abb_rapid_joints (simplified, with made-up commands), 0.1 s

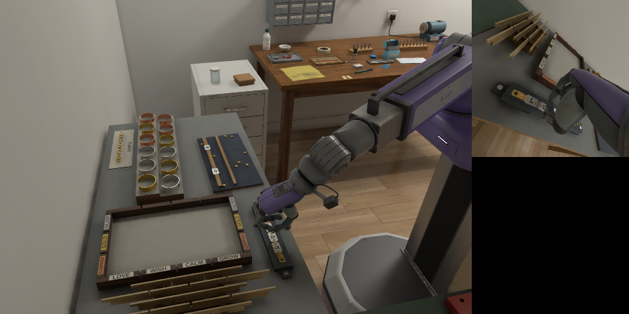R joints -27 80 65 -25 -50 43, 640 252 39, 0 -1 -100, 100 -8 0, 0, tips 18 38 104, 19 55 103, 7 34 78, -9 30 71, -18 31 64. Torso joints 683. Base. Camera 808 822 652, -12 -82 -56, -99 15 -1
MoveAbsJ [-27.3,80.1,64.7,-24.9,-50.1,42.7], v10, fine, tool0;
g_MoveTo 0.0;
Set_thumb [17.5,38.0,103.9];
Set_index [19.4,54.8,102.9];
Set_middle [6.7,33.8,78.5];
Set_ring [-8.5,30.1,71.1];
Set_little [-17.8,31.3,63.6];
Set_torso [683.5];
Set_base [0.0,0.0,0.0];

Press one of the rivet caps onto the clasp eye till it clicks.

MoveAbsJ [-30.0,79.5,75.5,-23.1,-48.2,39.8], v500, fine, tool0;
Set_thumb [17.6,39.2,102.5];
Set_index [19.9,53.3,101.6];
Set_middle [6.7,33.6,78.8];
Set_ring [-8.7,29.9,70.2];
Set_little [-17.0,31.1,64.9];
Set_base [0.1,0.1,0.0];
